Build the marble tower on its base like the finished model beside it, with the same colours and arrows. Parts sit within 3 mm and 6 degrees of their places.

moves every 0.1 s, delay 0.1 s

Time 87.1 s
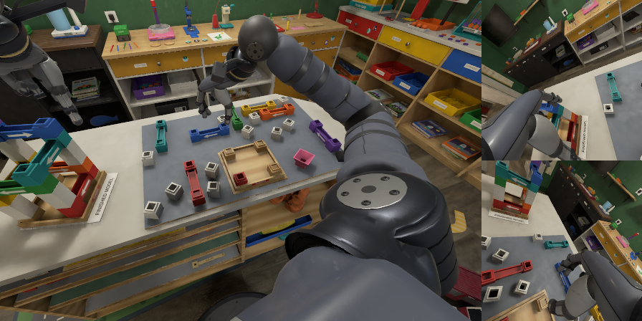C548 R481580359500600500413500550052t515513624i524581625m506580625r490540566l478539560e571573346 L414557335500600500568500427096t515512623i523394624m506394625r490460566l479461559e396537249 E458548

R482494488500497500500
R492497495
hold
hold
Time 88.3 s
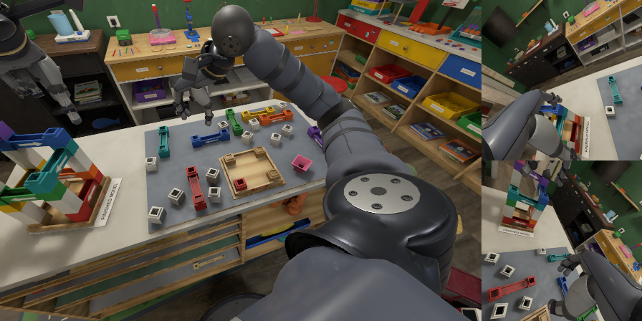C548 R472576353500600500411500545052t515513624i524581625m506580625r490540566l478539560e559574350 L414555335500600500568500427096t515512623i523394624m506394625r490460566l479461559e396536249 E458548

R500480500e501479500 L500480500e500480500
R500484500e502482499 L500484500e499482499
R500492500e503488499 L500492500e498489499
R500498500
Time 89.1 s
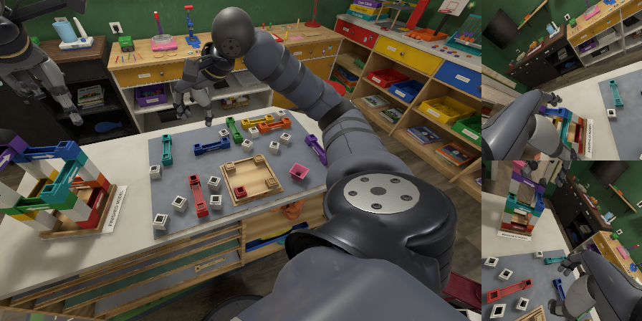C548 R472577353500600500411500545052t515513624i524581625m506580625r490540566l478539560e559574349 L414557335500600500568500427096t515512623i523394624m506394625r490460566l479461559e396537249 E458548

L500499499 B500500497
B500500491
B500500482
B500500473
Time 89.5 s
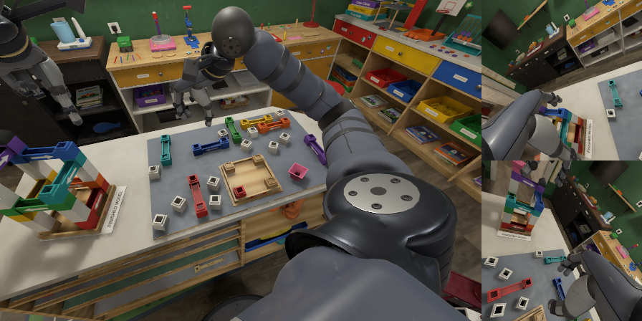C548 R472577353500600500411500545052t515513624i524581625m506580625r490540566l478539560e559574350 L414556335500600500568500427096t515512623i523394624m506394625r490460566l479461559e396537249 E458548

R502500500 L502499501 B500500466
B500500459
B500500451
B500500445
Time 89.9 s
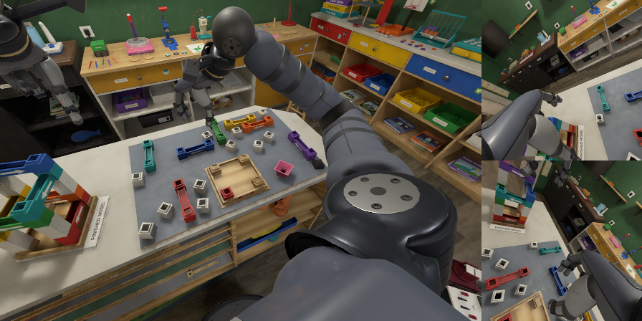C548 R472577353500600500411500545052t515513624i524581625m506580625r490540566l478539560e560574350 L415556335500600500568500427096t515512623i523394624m506394625r490460566l479461559e396537249 E458548

R501500500 L501500500 B500500439
B500500434
R501499500 B500500430
B500500426
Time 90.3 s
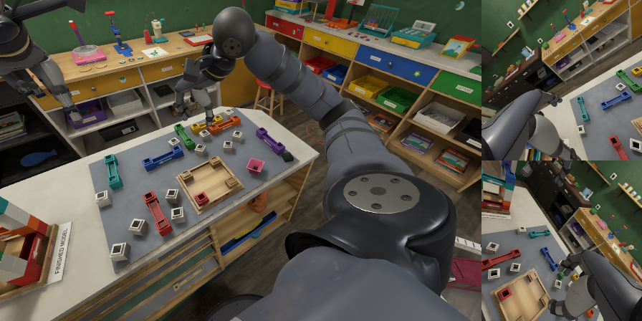C548 R472577353500600500411500545052t515513624i524581625m506580625r490540566l478539560e560574349 L415556335500600500568500427096t515512623i523394624m506394625r490460566l479461559e396537249 E458548

R501500500500501500500 B500500423
L501499500 B500500421
B500500420
R500499499 B500500419
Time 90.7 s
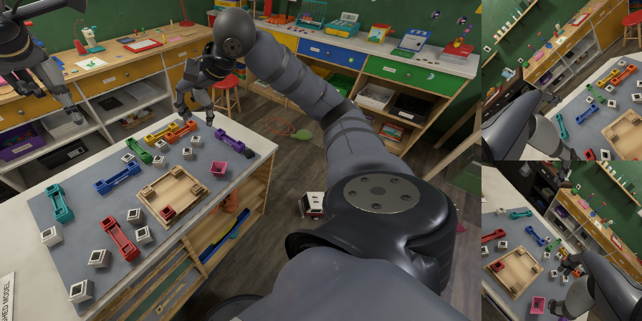C548 R472577353500600500411500546052t515513624i524581625m506580625r490540566l478539560e560574349 L415556335500600500568500427096t515512623i523394624m506394625r490460566l479461559e396537249 E458548

B500500419
B500500421
B500500423
B500500426
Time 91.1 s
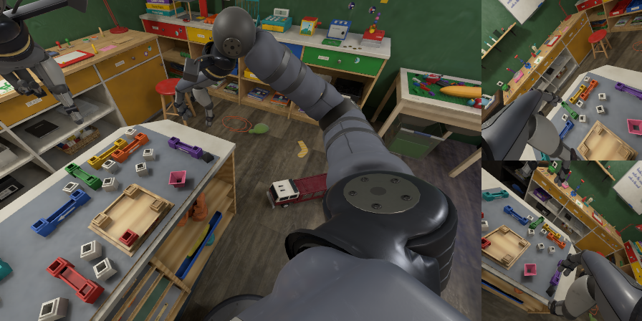C548 R472577353500600500411500546052t515513624i524581625m506580625r490540566l478539560e560574349 L415556335500600500568500427096t515512623i523394624m506394625r490460566l479461559e396537249 E458548

B500500430
B500500435
L499500499 B500500441
B500500447
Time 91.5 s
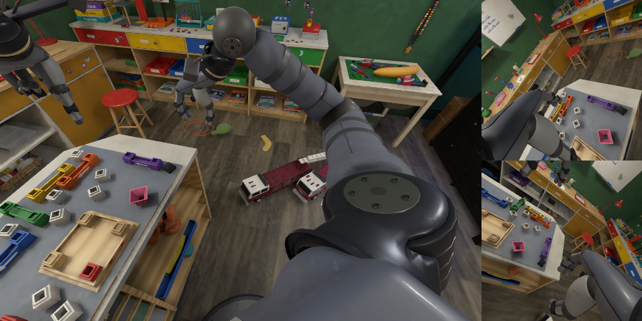C548 R472577353500600500411500546052t515513624i524581625m506580625r490540566l478539560e560574349 L415556335500600500568500427096t515512623i523394624m506394625r490460566l479461559e396537249 E458548

R499500499 B500500453
B500500460
L499500499 B500500468
B500500476
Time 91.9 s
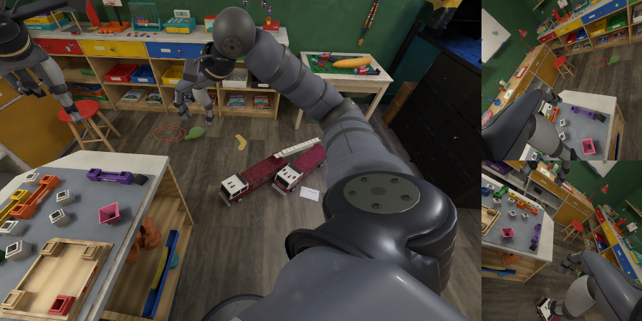C548 R472577353500600500411500546052t515513624i524581625m506580625r490540566l478539560e560574349 L415556335500600500568500427096t515512623i523394624m506394625r490460566l479461559e396537249 E458548

B500500483
R498500499500499500500 L498500499 B500500491
L499500499 B504500498
B515500501
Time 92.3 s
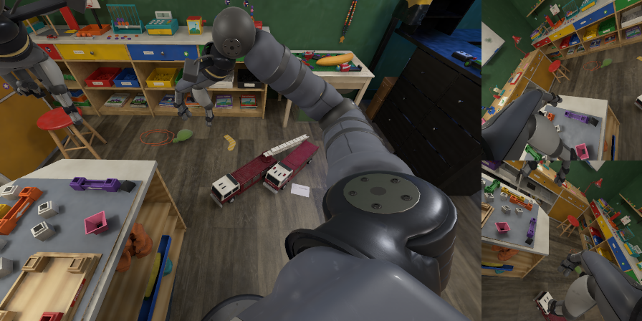C548 R472577353500600500411500546052t515513624i524581625m506580625r490540566l478539560e559574349 L414556335500600500568500427096t515512623i523394624m506394625r490460566l479461559e396537249 E458548

R498500501 B529500501
B542500500
B552500500
B557500500
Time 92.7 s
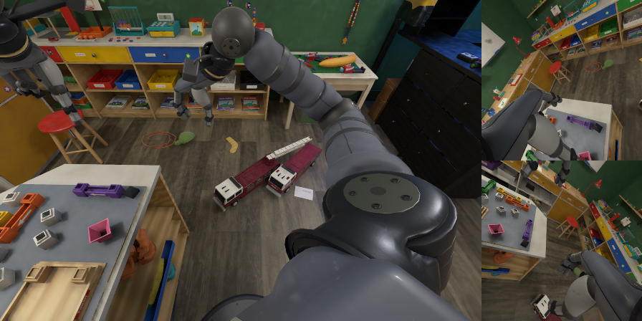C548 R472576353500600500411500545052t515513624i524581625m506580625r490540566l478539560e559574350 L414556335500600500568500427096t515512623i523394624m506394625r490460566l479461559e395537250 E458548

B558500500
B555500500
B548500500
B538500500
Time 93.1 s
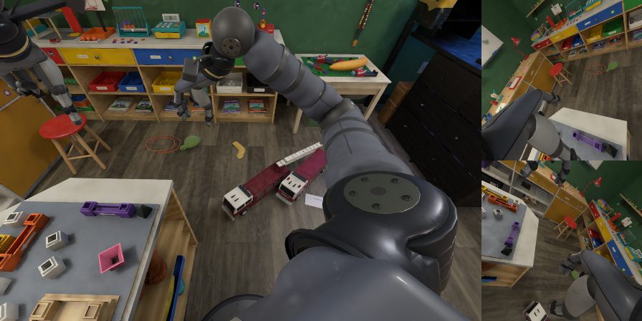C548 R472577353500600500411500545052t515513624i524581625m506580625r490540566l478539560e559574349 L414556335500600500568500427096t515512623i523394624m506394625r490460566l479461559e396537249 E458548

B525500500
B511500501
B501500506
B499500517
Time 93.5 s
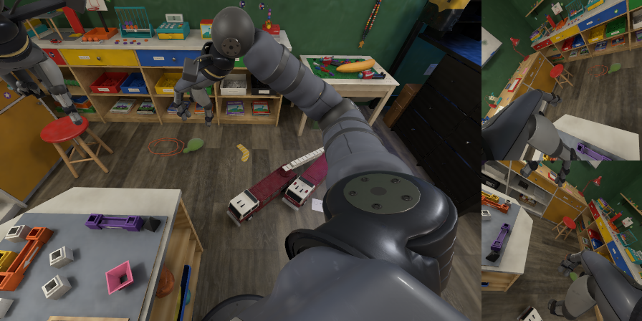C548 R472577353500600499411501545052t515513624i524581625m506580625r490540566l478539560e560574349 L415557335500600499568499427096t515512623i523394624m506394625r490460566l479461559e397537248 E458548

B499500531
L496501500 B500500544
R496501500 B500500554
L498500498 B500500562
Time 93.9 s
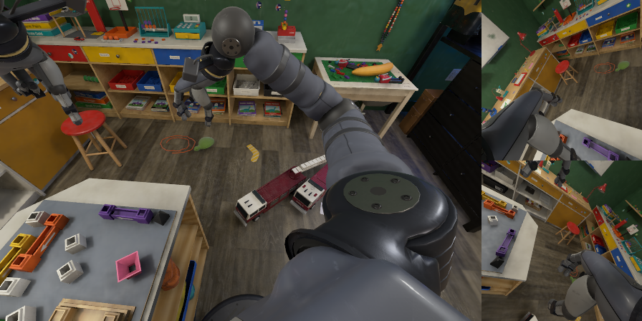C548 R472577353500600500411500545052t515513624i524581625m506580625r490540566l478539560e559574349 L414556335500600500568500427096t515512623i523394624m506394625r490460566l479461559e396537249 E458548

B500500568
B500500572
B500500573
R499500500 L499500500 B500500572
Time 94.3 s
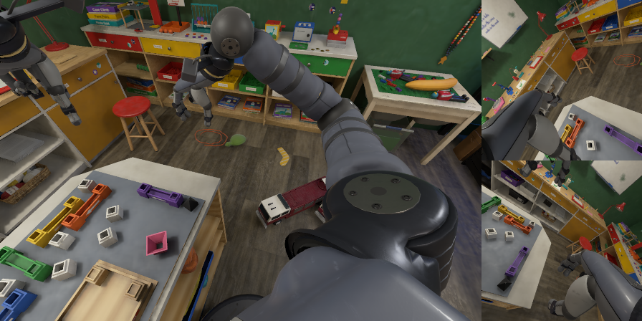C548 R471577353500600500411500545052t515513624i524581625m506580625r490540566l478539560e559574350 L414556334500600500568500427096t515512623i523394624m506394625r490460566l479461559e396537249 E458548

B500500569
B500500563
B500500555
B500500544
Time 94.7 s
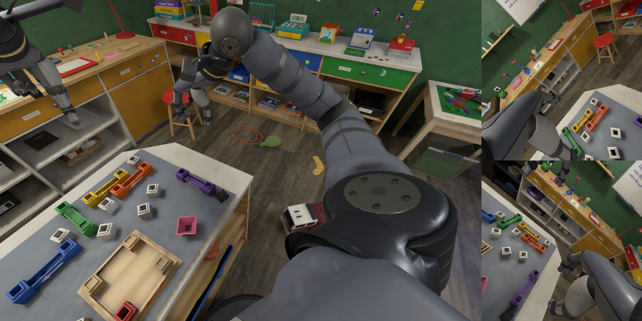C548 R471577353500600500411500545052t515513624i524581625m506580625r490540566l478539560e559574350 L414556334500600500568500427096t515512623i523394624m506394625r490460566l479461559e396537249 E458548

R502500501 L502500501 B500500532
B500500520
L502500501
R502500500 L502500501
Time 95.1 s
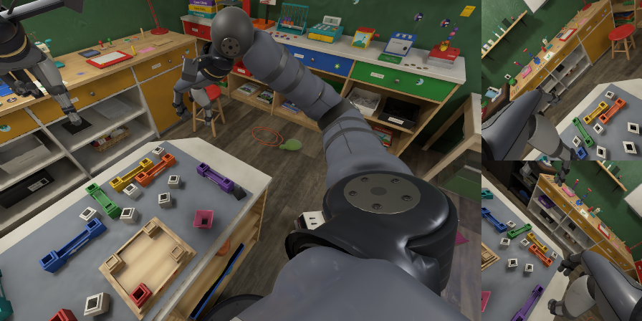C548 R472577353500600500411500545052t515513624i524581625m506580625r490540566l478539560e559574350 L414556334500600500568500427096t515512623i523394624m506394625r490460566l479461559e396537249 E458548

hold
hold
hold
hold
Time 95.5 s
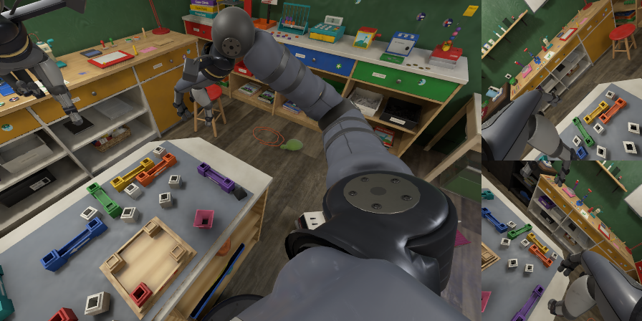C548 R472577353500600500411500545052t515513624i524581625m506580625r490540566l478539560e559574349 L414556335500600500568500427096t515512623i523394624m506394625r490460566l479461559e396537249 E458548

E510501
E534504
E567507
E599510
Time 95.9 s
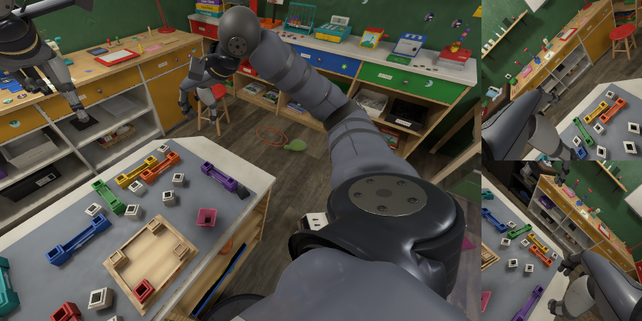C549 R478577354500600500413500550052t515513624i524581625m506580625r490540566l478539560e565574347 L419556339500600500565500424096t515512623i523394624m506394625r490460566l479461559e397537254 E460548

E619513
E624513
E611512
E584509
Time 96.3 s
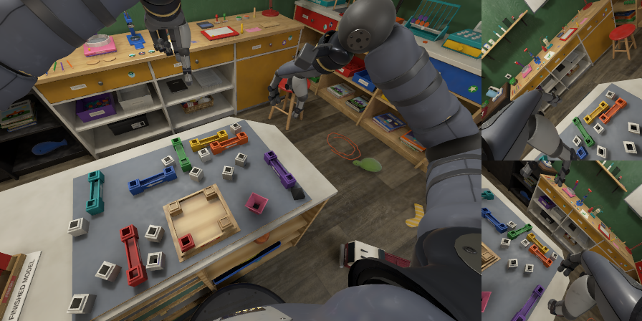C551 R536576352500600500445500583052t515513624i524581625m506580625r490540566l478539560e611573306 L477555364500600500523500403096t515512623i523394624m506394625r490460566l479461559e419536299 E487551

hold
hold
hold
hold
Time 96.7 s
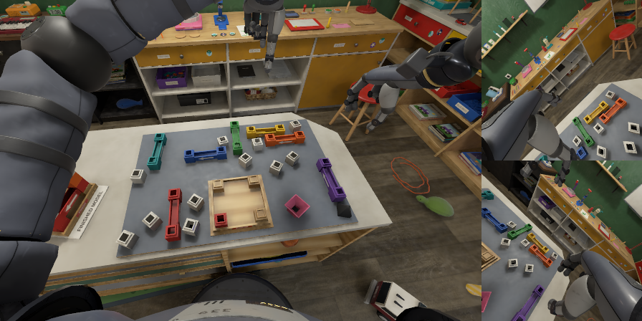C553 R569575338500600500471500596052t515513624i524581625m506580625r490540566l478539560e627572272 L516555366500600500495500400096t515512623i523394624m506394625r490460566l479461559e442535320 E503553

hold
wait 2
R494516507500498500500t500498500i500502500m500502500 L490512491500501500500t500495501i501509501m500506500
R488533515500495500500 L480525481500502500500t500488501i501515501m500512500
R483544520500491500500 L471535475500504500500i500514501m500512500
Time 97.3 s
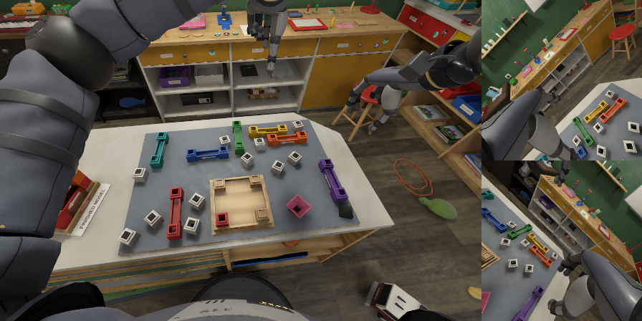C553 R569578338500600500470500595053t515513624i524581625m506581625r490540566l478539560e627573272 L515557364500600500493500400096t515511623i523397625m506395625r490460566l479461559e439537321 E504553

R481550523500488500500m500501500 L467539472500506500500t500487500i500511500m500512500
R481553523501486500500 L466541470499508500500t500487500i500504500m500512500
R481554523501485500500 L467542469499509500500t500493500i500504500m500506500e453526487
R481554524501485500500e492513503 L467542468499509500500t500494500i500504500m500505500e453524482
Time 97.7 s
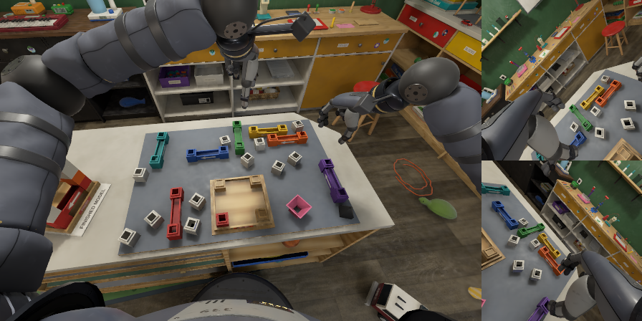C553 R561599348500600499454500589056t515511624i524582625m506582625r490540566l478539560e622584273 L502573352500600501485501401068t515495624i524413626m506411625r490460566l479461559e421549318 E504553

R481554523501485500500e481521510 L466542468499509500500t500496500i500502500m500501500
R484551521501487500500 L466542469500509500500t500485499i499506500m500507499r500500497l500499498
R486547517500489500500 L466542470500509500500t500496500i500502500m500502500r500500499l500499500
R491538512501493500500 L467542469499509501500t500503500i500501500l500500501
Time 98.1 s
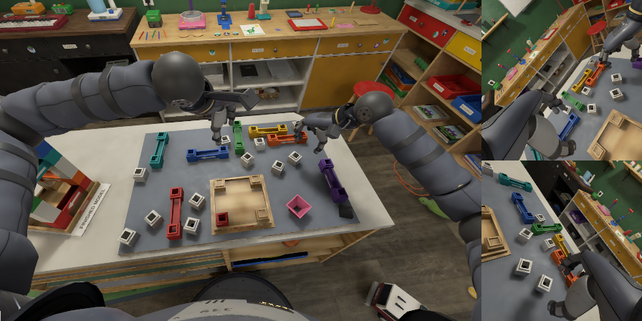C553 R553623358500600500436500577056t515511624i524582625m506583625r490540566l478539560e614593277 L487592338500600501471501404055t515487624i524416626m506416625r490460566l479461559e400560308 E504553

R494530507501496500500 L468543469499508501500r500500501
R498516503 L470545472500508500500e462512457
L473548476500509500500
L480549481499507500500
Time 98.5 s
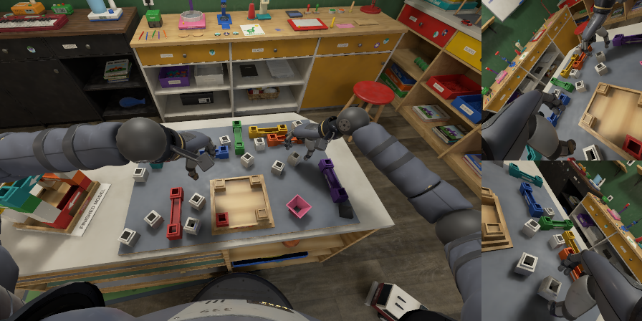C553 R550636362500600500430500571056t515511624i524582625m506583625r490540566l478539560e609598279 L473612325500600501459500409056t515489624i524418626m506417625r490460566l479461560e382568291 E504553

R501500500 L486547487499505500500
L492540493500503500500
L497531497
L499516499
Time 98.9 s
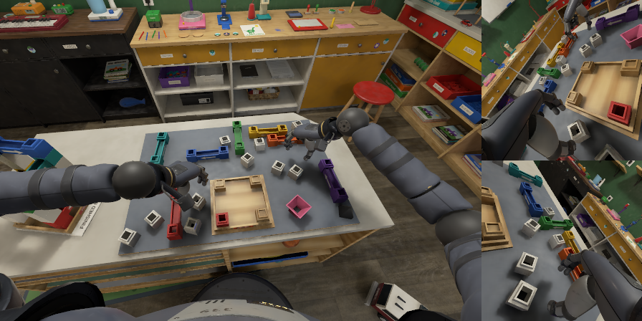C553 R550636362500600500430500571056t515511624i524582625m506583625r490540566l478539560e609598279 L466632318500600500451500413057t515489624i524418626m506417625r490460566l479461560e375574279 E504553

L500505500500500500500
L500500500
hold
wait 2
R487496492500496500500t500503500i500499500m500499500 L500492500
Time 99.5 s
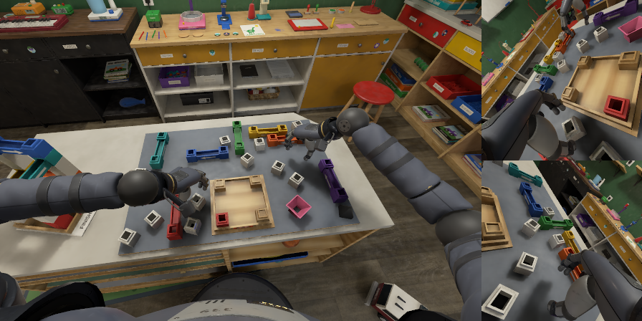C553 R550636362500600500430500572056t515511624i524582625m506583625r490540566l478539560e609598279 L466636318500600500451500413057t515489624i524418626m506417625r490460566l479461560e376576278 E504553

R474492484500490500500t501512499i500494500m500495499r500500498l500500498 L500487500
R468491480500486500500t500504500i500498500m500498500r500500499l501500500 L500496499
R469495480500485500500t500513498i500493499m500493499r500500498l501500498 L499508500
R475504485500488500500t499495501i500501500m500500501r500500501l500500501 L500509500
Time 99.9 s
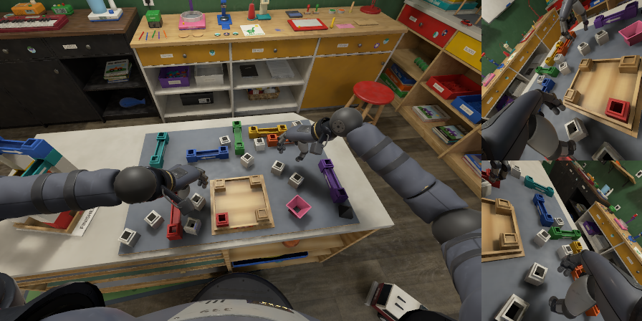C553 R541634356500600500422500562045t516518624i524579625m506579625r490540565l479539559e608598280 L466634318500600500451500413057t515489624i524418626m506417625r490460566l479461560e375575278 E504553

R485512491500492500500l500500501
R493510495499496500500t500492501
hold
R500500500500500500500m500501500
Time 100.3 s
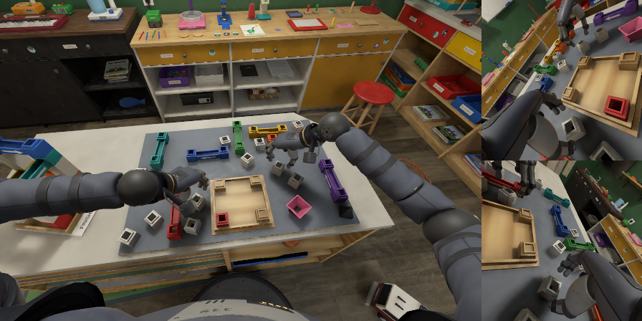C553 R533637351500600500414500551049t515515625i524579625m506579626r490540566l479539559e605600281 L466636318500600500451500413057t515489624i524418626m506417625r490460566l479461560e376576278 E504553

hold
L500502500t500495500i500504500m500504500
L500512500t500494500i500505500m500505500
L499523499500499500500i500505500m500505500e502507500
L499522499t500496500i500505500m500505500
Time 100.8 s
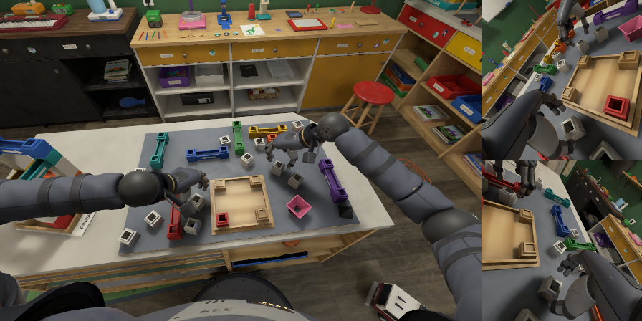C553 R533637351500600500414500551051t515514625i524580625m506580626r490540566l479539560e605600281 L466638318500600500451500413051t515486624i524421626m506420625r490460566l479461560e376577278 E504553

L500515499t500496500i500506500m500505500
L500507500t500496500i500506500m501505500
Lt500496500i500506500m501505500
Lt500496500i500506500m500505500
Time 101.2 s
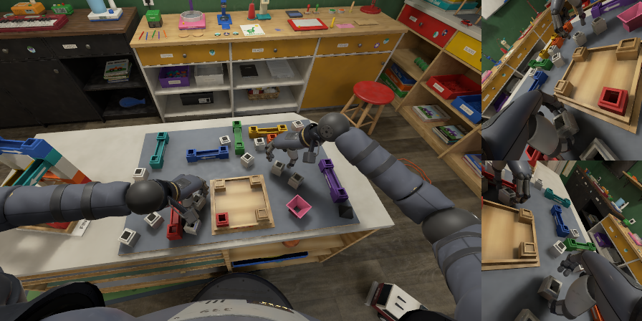C553 R533637351500600500414500551051t515514625i524580625m506580626r490540566l479539560e605600281 L466645318500600500452500412039t515481624i524427626m506426625r490460566l479461560e377579278 E504553

Lt500496500i500506500m500505500
Lt500501500i500501500m500505500
Lt500495499i500503499m500502499
Lt501485497i499507498m500505498r500499498l500499498
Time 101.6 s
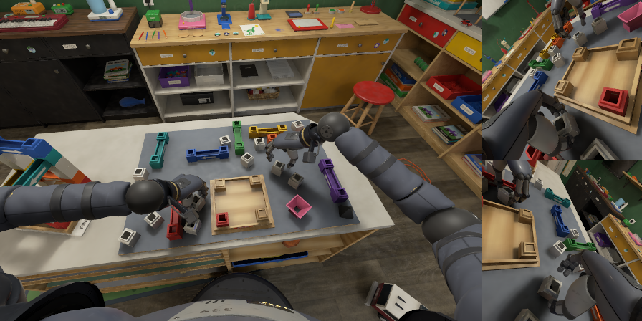C553 R533637351500600500414500551051t515514625i524580625m506580626r490540566l479539560e605600281 L466645318500600500452500412034t515481625i524432626m507432626r490460566l479461560e377579278 E504553

Lt502476494i499511497m499508496r500500497l501500497
Lt502475493i498512496m499510496l501500497
Lt502475493i498514496m499512496r500500497l501500497
Lm500511496r500500497
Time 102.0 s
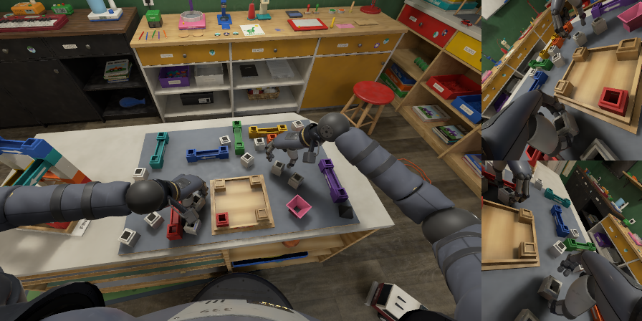C553 R533637351500600500414500551051t515514625i524580625m506580626r490540566l479539560e605600281 L466645318500600500452500412031t515478624i523432625m506432625r490460563l479461557e377579278 E504553

Ll500500498
L500497500r500500497l500500498
L500483500
L502468501500502500500r500499497l500499498
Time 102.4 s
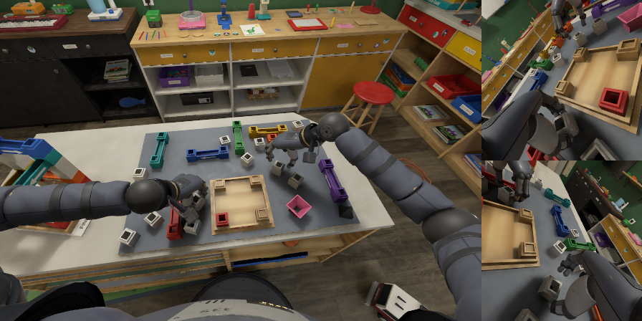C553 R533637351500600500414500551051t515514625i524580625m506580626r490540566l479539560e605600281 L466644318500600500452500412031t515478624i523433625m507432625r490460560l479461554e377579278 E504553

L508464507500510500500
L514469511500519500500
L518478514499526500500r500499499l500499499
L519488515499530500500
